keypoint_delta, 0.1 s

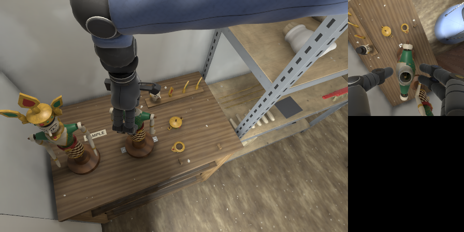R -80 542 307, 2 100 1, -13 1 -99, 61, tips 0 -42 169, 15 41 170, -15 41 170. Base. Camera 801, 8 87 49, 100 -9 0

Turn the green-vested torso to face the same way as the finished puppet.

R501515501499501499499501499t500500500i500500500m500500500 B500500500
